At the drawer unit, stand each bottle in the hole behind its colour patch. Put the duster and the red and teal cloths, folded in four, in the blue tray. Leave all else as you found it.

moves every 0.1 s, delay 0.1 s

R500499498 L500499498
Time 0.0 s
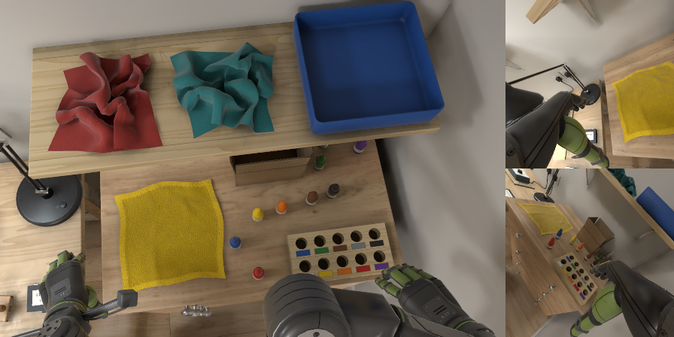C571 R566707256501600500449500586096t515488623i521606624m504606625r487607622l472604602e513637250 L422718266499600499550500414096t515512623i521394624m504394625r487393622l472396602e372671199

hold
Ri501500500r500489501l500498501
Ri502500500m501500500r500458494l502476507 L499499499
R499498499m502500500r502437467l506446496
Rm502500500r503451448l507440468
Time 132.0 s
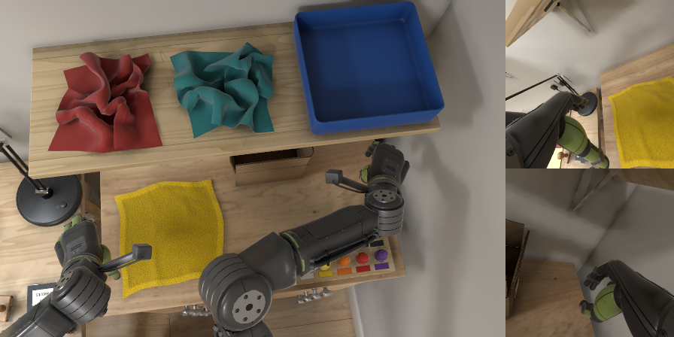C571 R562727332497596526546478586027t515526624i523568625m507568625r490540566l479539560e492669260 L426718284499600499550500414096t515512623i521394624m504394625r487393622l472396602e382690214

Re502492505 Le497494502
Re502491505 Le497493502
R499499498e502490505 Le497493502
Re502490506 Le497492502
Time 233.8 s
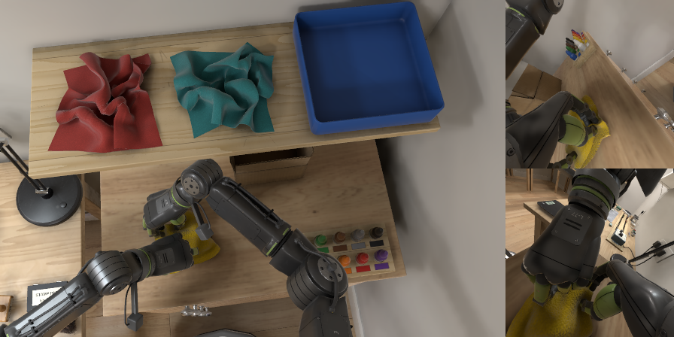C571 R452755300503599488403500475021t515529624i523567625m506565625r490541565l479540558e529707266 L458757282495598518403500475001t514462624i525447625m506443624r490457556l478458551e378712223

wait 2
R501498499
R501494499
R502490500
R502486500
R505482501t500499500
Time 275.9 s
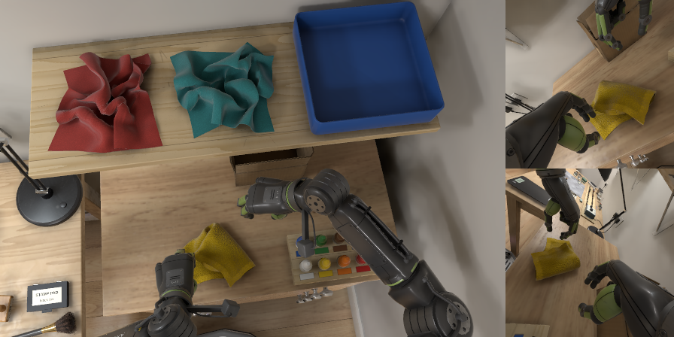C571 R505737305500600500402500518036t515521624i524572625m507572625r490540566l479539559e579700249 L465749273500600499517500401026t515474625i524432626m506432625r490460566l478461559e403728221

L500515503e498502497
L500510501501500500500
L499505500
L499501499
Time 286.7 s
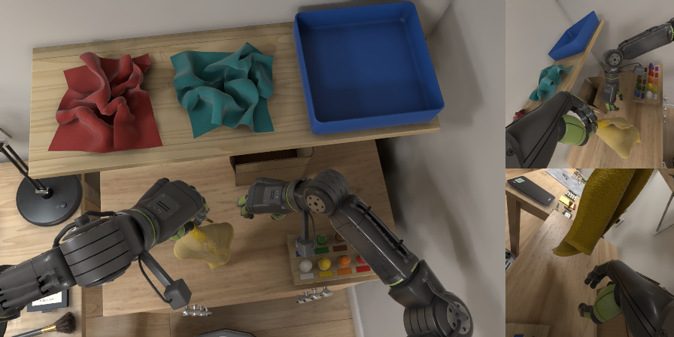C571 R505737305500600500402500518036t515521624i524572625m507572625r490540566l479539559e579700249 L473678288500600499440499420000t519456622i524442625m507447624r489457556l478458551e395669249

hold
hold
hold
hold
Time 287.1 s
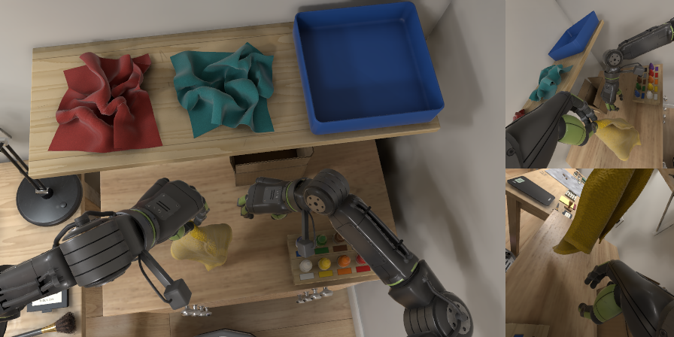C571 R505737305500600500402500518036t515521624i524572625m507572625r490540566l479539559e579700249 L473678288500600499440499420000t519456622i524442625m507447624r489457556l478458551e395669249

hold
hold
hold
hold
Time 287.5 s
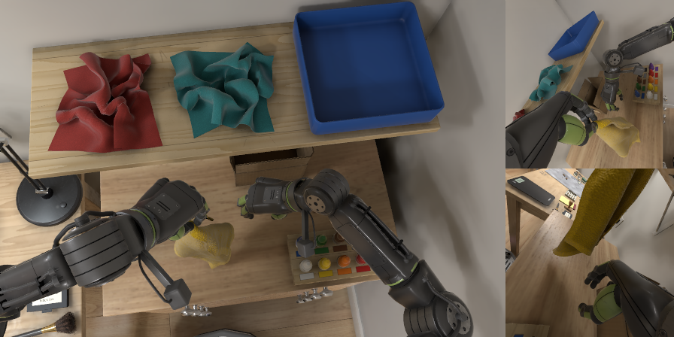C571 R505737305500600500402500518036t515521624i524572625m507572625r490540566l479539559e579700249 L473678288500600499440499420000t519456622i524442625m507447624r489457556l478458551e395669249

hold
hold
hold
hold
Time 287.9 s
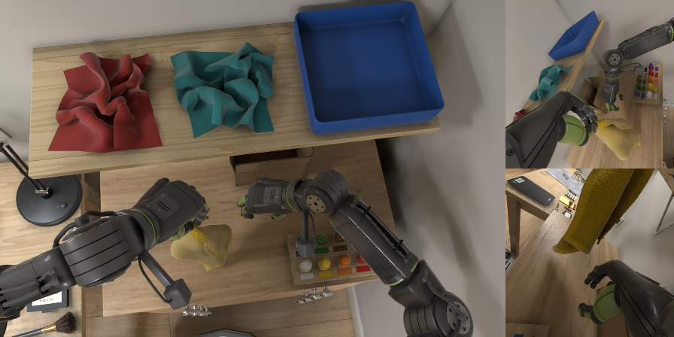C571 R505737305500600500402500518036t515521624i524572625m507572625r490540566l479539559e579700249 L473678288500600499440499420000t519456622i524442625m507447624r489457556l478458551e395669249

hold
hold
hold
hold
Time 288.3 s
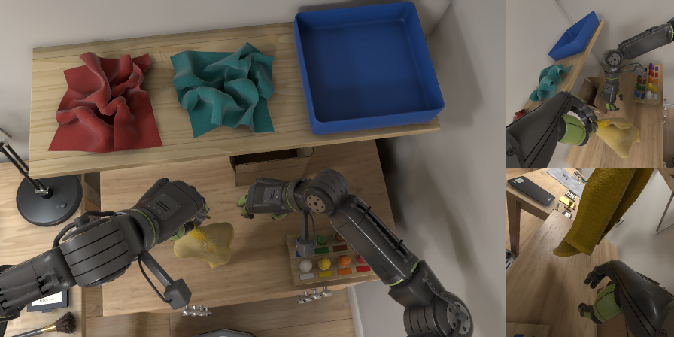C571 R505737305500600500402500518036t515521624i524572625m507572625r490540566l479539559e579700249 L473678288500600499440499420000t519456622i524442625m507447624r489457556l478458551e395669249

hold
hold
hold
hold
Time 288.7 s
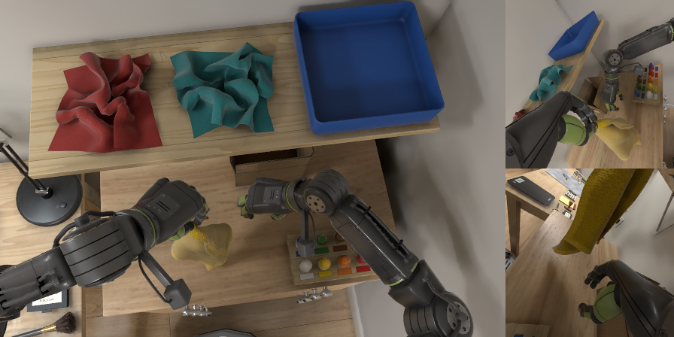C571 R505737305500600500402500518036t515521624i524572625m507572625r490540566l479539559e579700249 L473678288500600499440499420000t519456622i524442625m507447624r489457556l478458551e395669249

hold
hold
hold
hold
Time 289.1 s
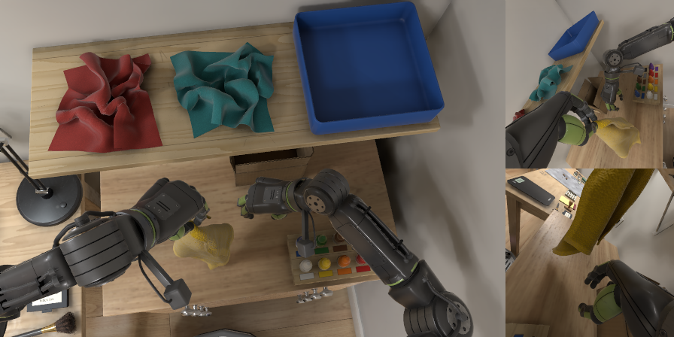C571 R505737305500600500402500518036t515521624i524572625m507572625r490540566l479539559e579700249 L473678288500600499440499420000t519456622i524442625m507447624r489457556l478458551e395669249

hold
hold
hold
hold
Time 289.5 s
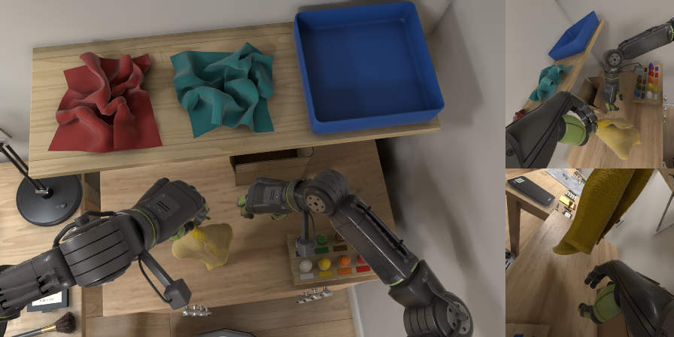C571 R505737305500600500402500518036t515521624i524572625m507572625r490540566l479539559e579700249 L473678288500600499440499420000t519456622i524442625m507447624r489457556l478458551e395669249

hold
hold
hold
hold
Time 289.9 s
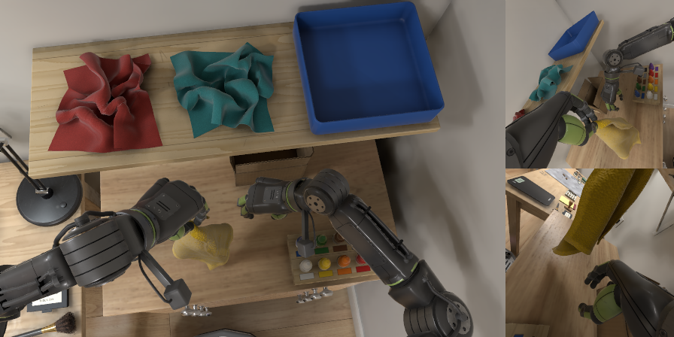C571 R505737305500600500402500518036t515521624i524572625m507572625r490540566l479539559e579700249 L473678288500600499440499420000t519456622i524442625m507447624r489457556l478458551e395669249

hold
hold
R498498499499501501500t500502500i500499500m500499500 L497499498
R497497499498503502500t501506499i500497499m500497499r500500498l500500499 L495498498
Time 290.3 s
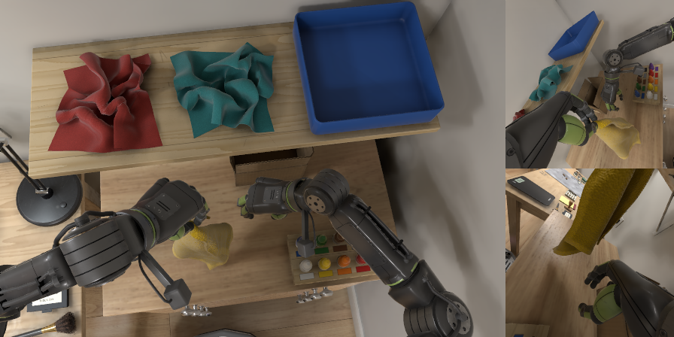C571 R505737305500600500402500518036t515521624i524572625m507572625r490540566l479539559e579700249 L473678288499600499440499420000t519456622i524442625m507447624r489457556l478458551e395669249

R495496498496506502500t500501500i500499500m500499500r500499500l500500501 L493498497
R493494498495508502500 L491497496
R491493498493510503500r500500501 L488496495
R490492498491511504500 L487496495
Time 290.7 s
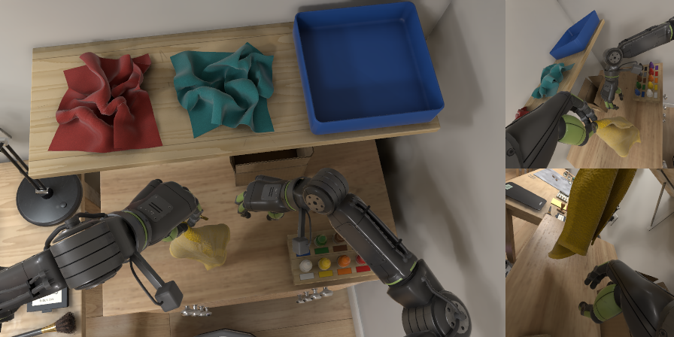C571 R503735305496600493404498528033t515523624i524571625m507571625r490540566l478539560e578701250 L470678287500600499440499420000t519456622i524442625m507447624r489457556l478458551e393669248

R490492498490513505500 L485496495
R490492498490513504500 L485495495
R490492498490513504500 L485495495
R489491498490514505500 L485495495
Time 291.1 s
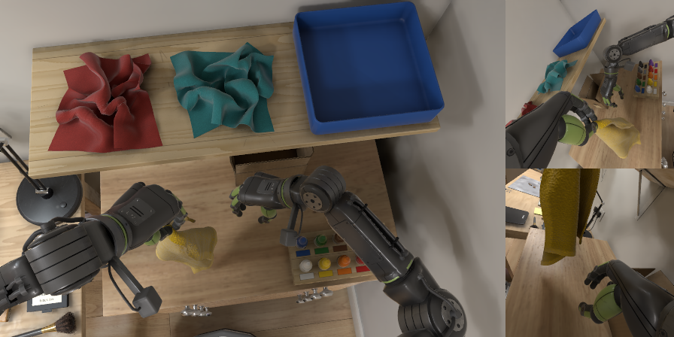C571 R498733304487597480411498546033t515523624i524571625m507571625r490540566l478539560e577701250 L464676285500600499440499420000t519456622i524442625m507447624r489457556l478458551e389669246

R489491497491514506500 L485496495
R490491497491513506500 L485496495
R490492496492513508500 L484495495
R489492495494513510500 L485495495
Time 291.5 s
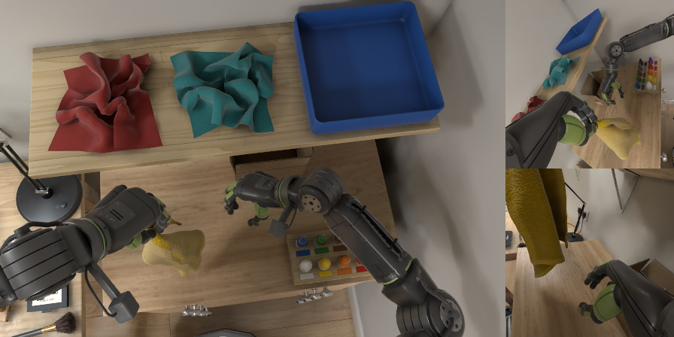C571 R494729303473592470423498563033t515523624i524571625m507571625r490540566l478539560e576702250 L457675284500600499440499420000t519456622i524442625m507447624r489457556l478458551e384670244

R490491494496513510500 L486496495
R490491494496513510500 L487496495
R489491494495513511500 L489496495
R489492494495512511500 L491497496
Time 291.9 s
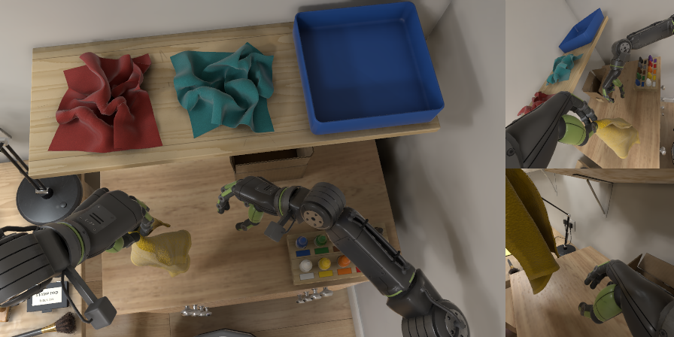C571 R489725301454584471438493578033t515523624i524571625m507571625r490540566l478539560e579705246 L452673282500600499440499420000t519456622i524442625m507447624r489457556l478458551e380670242

R489492494495513510500 L493498498
R489492494495513510500 L495499498
R488492494495513511500
R488492494495513511500
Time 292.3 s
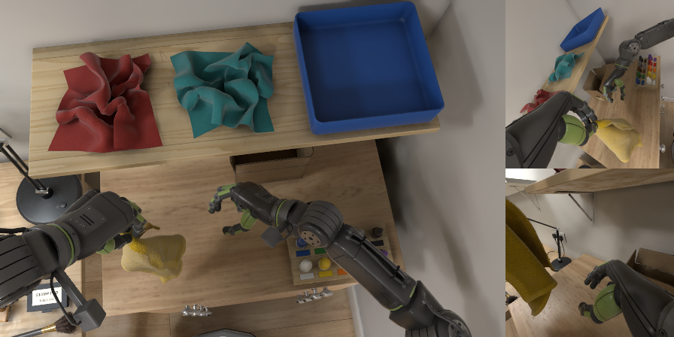C571 R483722300436573475455491589033t515523624i524571625m507571625r490540566l478539560e581707242 L449673282500600499439499420000t519456622i524442625m507447624r489457556l478458551e378670241

R488492493495513511500
R488492493495513510500
R489492493495513510500
R488492493495513511500
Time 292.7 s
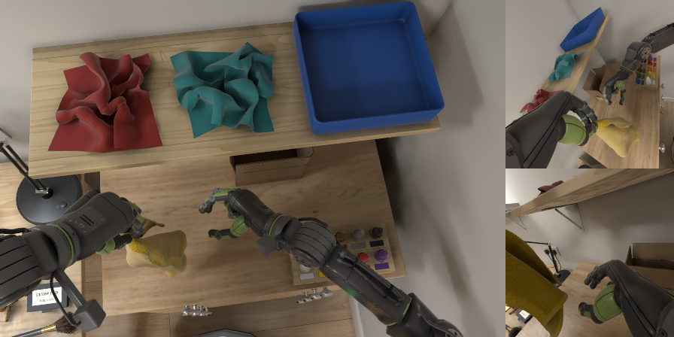C571 R478718298422560484475492596033t515523624i524571625m507571625r490540566l478539560e581712237 L450673282500600499439499420000t519456622i524442625m507447624r489457556l478458551e378670241

R488492493495512510500e489520490
R490493494495511509500
R492494495496510508500
R493495496497508506500
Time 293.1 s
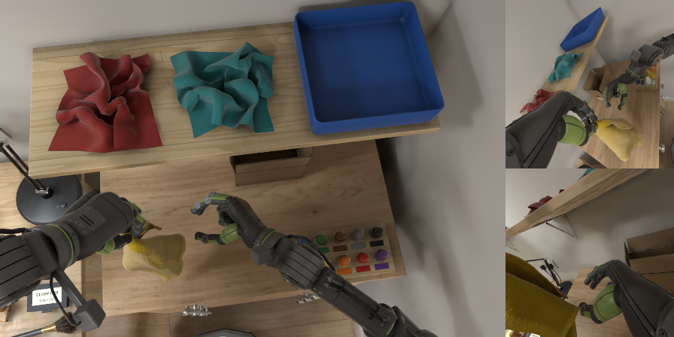C571 R473715296412547495493497600033t515523624i524571625m507571625r490540566l478539560e577720232 L449673282500600499439499420000t519456622i524442625m507447624r489457556l478458551e378670241

R495496497498505504500
R496497498499503503500
R498499498
R499499498
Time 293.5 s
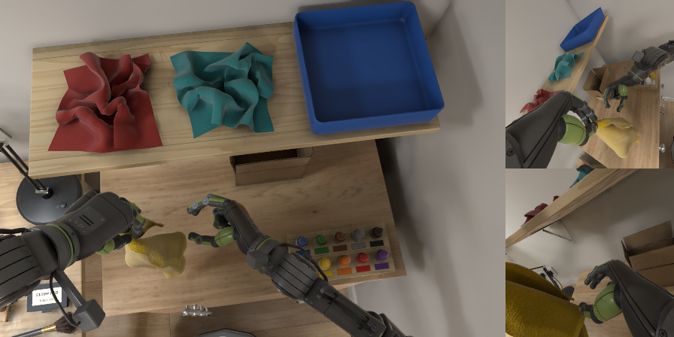C571 R471714295409542500500500600033t515523624i524571625m507571625r490540566l478539560e572726229 L449673282500600499439499420000t519456622i524442625m507447624r489457556l478458551e378670241

hold
hold
hold
hold
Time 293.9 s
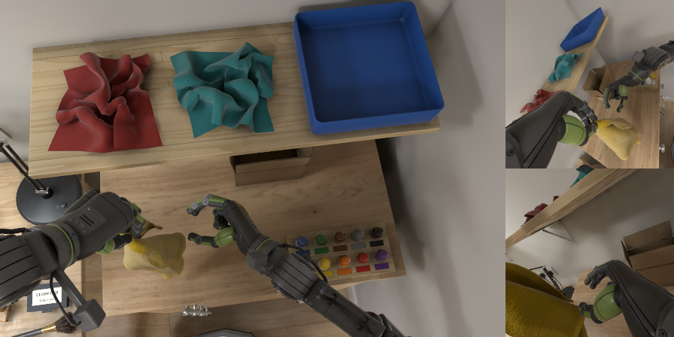C571 R471714295409542501500500600033t515523624i524571625m507571625r490540566l478539560e571726229 L449673282500600499439499420000t519456622i524442625m507447624r489457556l478458551e378670241

hold
hold
hold
hold
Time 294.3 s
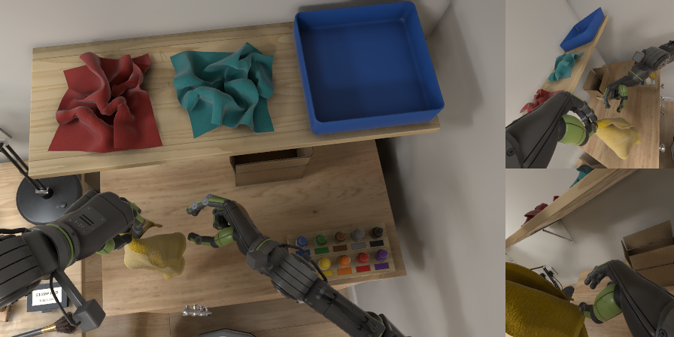C571 R471714295409542500500500600033t515523624i524571625m507571625r490540566l478539560e571726229 L449673282500600499439499420000t519456622i524442625m507447624r489457556l478458551e378670241

hold
hold
hold
hold
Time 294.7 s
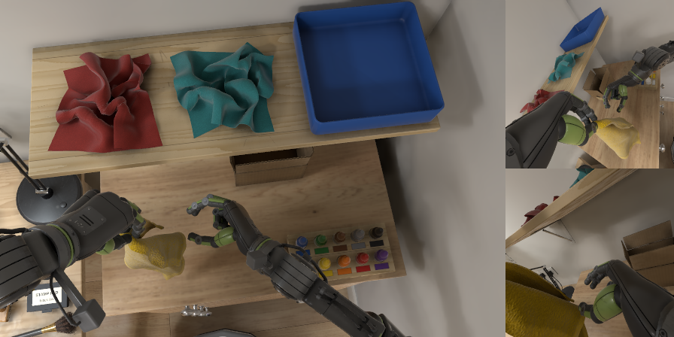C571 R471714295409542500500500600033t515523624i524571625m507571625r490540566l478539560e572726229 L449673282500600499439499420000t519456622i524442625m507447624r489457556l478458551e378670241

hold
hold
hold
hold
hold
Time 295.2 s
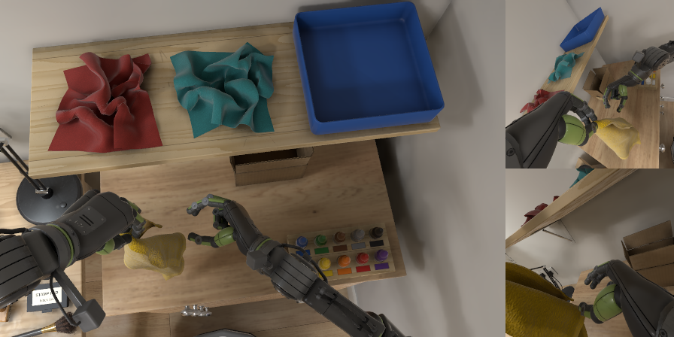C571 R471714295409542500500500600033t515523624i524571625m507571625r490540566l478539560e572726229 L449673282500600499439499420000t519456622i524442625m507447624r489457556l478458551e378670241

hold
R498499500
R497499501500498500500
R495499501500496500500
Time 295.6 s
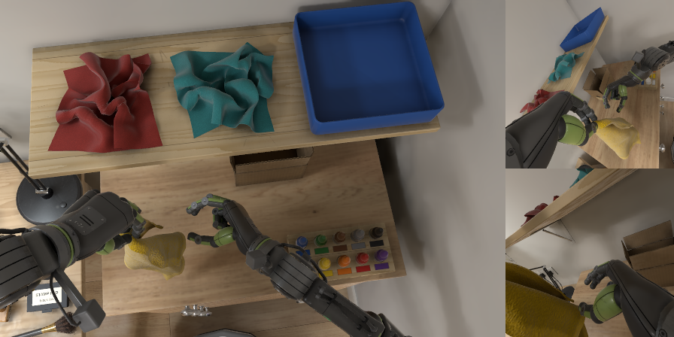C571 R471714295409542500500500600033t515523624i524571625m507571625r490540566l478539560e571726229 L449673282500600499439499420000t519456622i524442625m507447624r489457556l478458551e378670241

R494499502500495500500
R492499504500494500500
R491500505500493500500
R490499506500492500500
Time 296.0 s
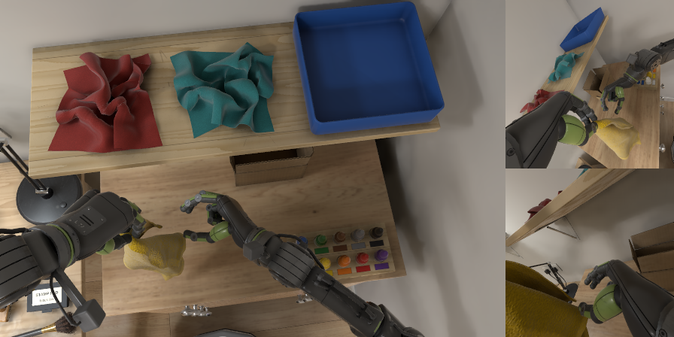C571 R468714297409542492492500600033t515523624i524571625m507571625r490540566l478539560e571724233 L449673282500600499440499420000t519456622i524442625m507447624r489457556l478458551e378670241

R490499506500492500500
R490500506500492500500
R489500506500492501500
R489499505500492501500
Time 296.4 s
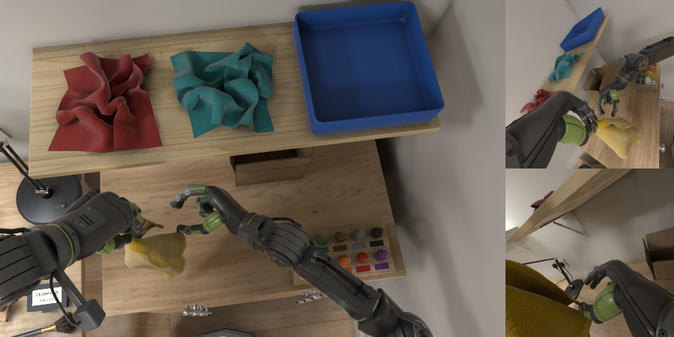C571 R464714300411541481480500598033t515523624i524571625m507571625r490540566l478539560e570720240 L449673282500600499439499420000t519456622i524442625m507447624r489457556l478458551e378670241

R488499504500493500500e493493515
R486502501501495500500
R483505497501497500500
R482506494500499500500
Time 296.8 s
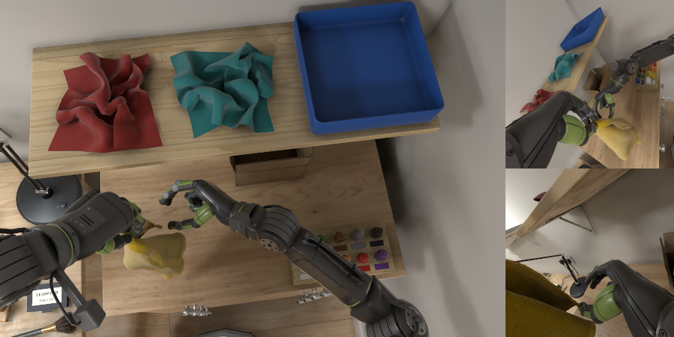C571 R458715301413541473470500596033t515523624i524571625m507571625r490540566l478539560e567718246 L449673282500600499440499420000t519456622i524442625m507447624r489457556l478458551e378670241

R483506492
R485506492
R488505494
R491503496
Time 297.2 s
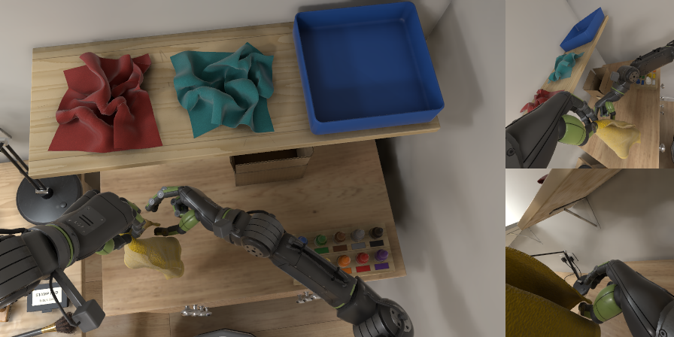C571 R451718298413541473470500595033t515523624i524571625m507571625r490540566l478539560e561721246 L449673282500600499440499420000t519456622i524442625m507447624r489457556l478458551e378670241

R494502497
hold
hold
hold
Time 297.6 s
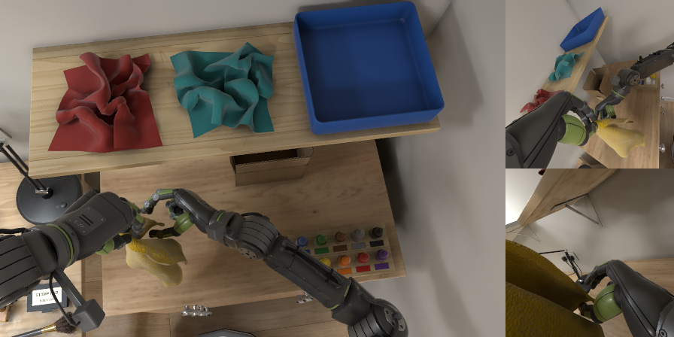C571 R449719298413541473470500595033t515523624i524571625m507571625r490540566l478539560e559723246 L449673282500600499439499420000t519456622i524442625m507447624r489457556l478458551e378670241

hold
hold
R501499499
hold
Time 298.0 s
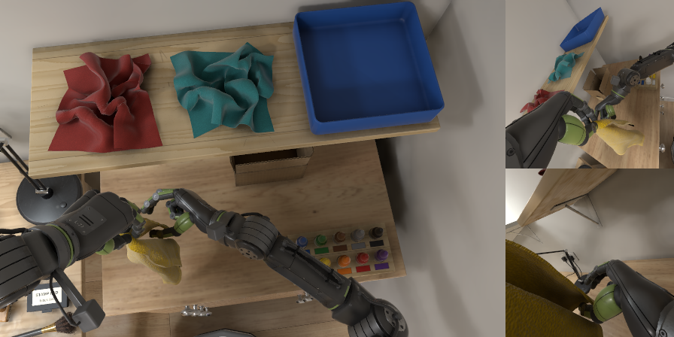C571 R449719298413541473470500595033t515523624i524571625m507571625r490540566l478539560e559723246 L449673282500600499439499420000t519456622i524442625m507447624r489457556l478458551e378670241

hold
hold
hold
hold
